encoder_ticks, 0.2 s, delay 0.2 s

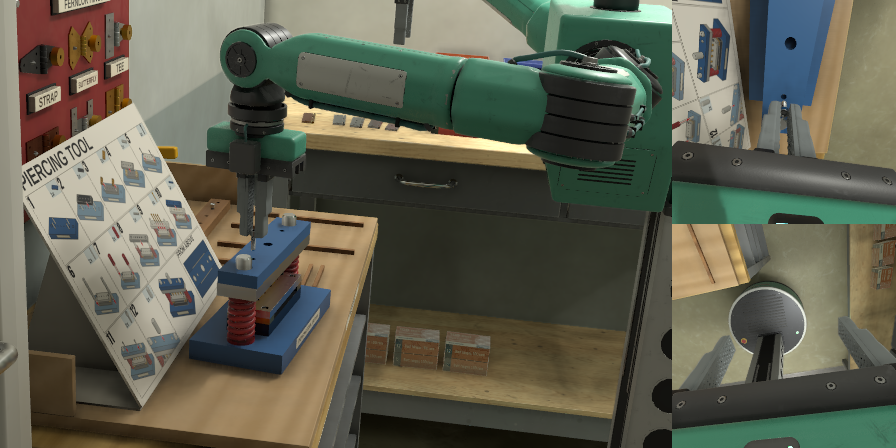R joints 119 51 -86 123 -59 101 -104, 409 -201 341, 0 1 -100, 0 -100 -1, 110. L joints 126 80 -122 99 -83 93 98, 509 549 186, -1 -1 -100, -99 16 0, 8. Torso joints 614. Base. Camera 253 1670 566, 13 -94 -31, -99 -16 6
3408,2631,1069,3452,1372,3199,864,110,3478,2955,664,3169,1103,3102,3167,8,614,0,0,2048

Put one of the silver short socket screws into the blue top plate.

3408,2631,1069,3452,1372,3199,864,110,3474,2956,663,3171,1098,3098,3176,0,614,0,0,2048
